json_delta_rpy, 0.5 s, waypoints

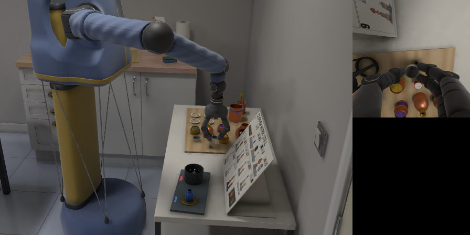R 739 -155 74, 0 0 -100, -99 -14 0, 25, tips 0 -25 177, 15 23 178, -15 23 178. Base. Camera 1087 -1845 994, -28 86 -43, 95 32 2

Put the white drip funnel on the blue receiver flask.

{"arm": {"position": {"x": 3.0, "y": -177.9, "z": 49.1}, "rotation": {"roll": 0.0, "pitch": 0.6, "yaw": -23.0}, "grip": 0.07, "thumb": {"thumb_x": 0.0, "thumb_y": 9.6, "thumb_z": -3.3}, "index": {"index_x": 0.0, "index_y": -8.3, "index_z": -2.2}, "middle": {"middle_x": 0.0, "middle_y": -7.1, "middle_z": -2.6}}, "base": {"forward": 0.0, "left": 0.1, "turn_left": 0.0}}
